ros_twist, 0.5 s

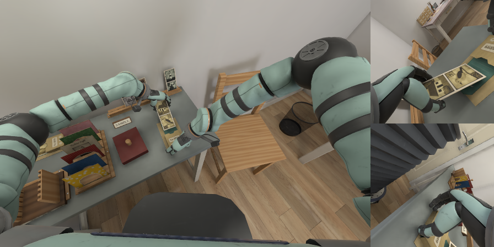R 358 43 15, 22 15 -97, -56 83 0, 46, tips 13 10 105, 17 68 106, 4 69 105. L 537 128 56, 4 -2 -100, -46 89 -3, 38, tips 12 -14 104, 18 -68 105, 4 -62 105. Base. Head 2 52. Camera 110 4 582, 55 2 -84, 4 -100 0

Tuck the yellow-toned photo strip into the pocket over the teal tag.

right_twist: {linear: {x: 0.000, y: 0.000, z: 0.000}, angular: {x: 0.00, y: 0.00, z: 0.00}}
right_gripper: {position: 0.046}
right_thumb: {thumb_x: 0.000, thumb_y: 0.000, thumb_z: 0.000}
right_index: {index_x: 0.000, index_y: 0.000, index_z: 0.000}
right_middle: {middle_x: 0.000, middle_y: 0.000, middle_z: 0.000}
left_twist: {linear: {x: -0.006, y: -0.002, z: -0.018}, angular: {x: -0.04, y: 0.07, z: 0.00}}
left_gripper: {position: 0.035}
left_thumb: {thumb_x: 0.000, thumb_y: 0.000, thumb_z: 0.000}
left_index: {index_x: 0.000, index_y: 0.000, index_z: 0.000}
left_middle: {middle_x: 0.000, middle_y: 0.000, middle_z: 0.000}
cmd_vel: {linear: {x: 0.000, y: 0.000}, angular: {z: 0.000}}
head: {pan: 0.00, tilt: 0.00}
